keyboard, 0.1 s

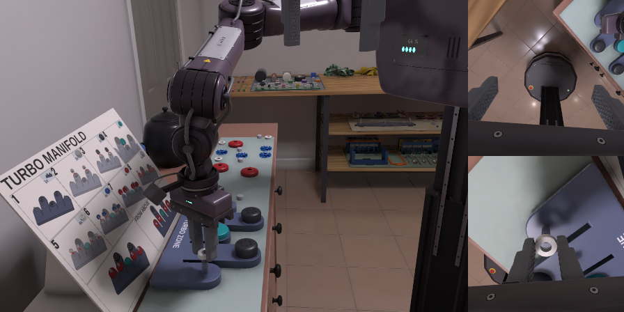R -73 405 601, 0 100 0, -75 0 67, 25. L 107 39 479, 0 100 0, -56 0 83, 110. Camera 475, -2 35 93, 100 5 0

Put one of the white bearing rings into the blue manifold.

R> a1 f1 s1 x5
